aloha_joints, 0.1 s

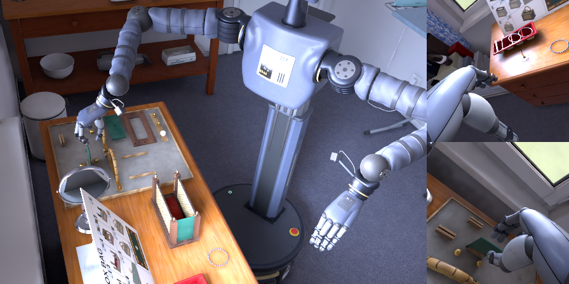R joints 83 62 -100 95 48 -61 78, 597 -397 156, 0 0 -100, 87 -49 0, 22, tips 15 28 124, 24 65 125, 7 65 126, -10 40 66, -22 39 59. L joints 46 94 -57 117 76 -44 20, 460 419 223, 0 0 -100, -99 17 0, 96, tips 15 12 123, 21 -106 124, 4 -106 125, -13 -107 122, -28 -104 102. Torso joints 762. Base. Camera 1311 552 1202, -63 -40 -67, -60 79 9
[0.807, 1.643, -0.989, 2.037, 1.322, -0.763, 0.347, 1.00, 0.015, 0.012, 0.123, 0.021, -0.106, 0.124, 0.004, -0.106, 0.125, -0.013, -0.107, 0.122, -0.028, -0.104, 0.102, 1.449, 1.087, -1.747, 1.656, 0.833, -1.064, 1.355, 0.23, 0.015, 0.028, 0.124, 0.024, 0.065, 0.125, 0.007, 0.065, 0.126, -0.010, 0.040, 0.066, -0.022, 0.039, 0.059, 0.762, 0.000, 0.000, 0.000]

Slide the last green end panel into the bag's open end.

[0.806, 1.645, -0.990, 2.037, 1.323, -0.762, 0.346, 1.00, 0.015, 0.012, 0.123, 0.021, -0.106, 0.124, 0.004, -0.106, 0.125, -0.013, -0.107, 0.122, -0.028, -0.104, 0.102, 1.416, 1.074, -1.749, 1.591, 0.817, -1.021, 1.352, 0.23, 0.015, 0.029, 0.124, 0.024, 0.065, 0.125, 0.007, 0.065, 0.126, -0.010, 0.041, 0.066, -0.022, 0.039, 0.059, 0.762, 0.000, 0.000, 0.000]
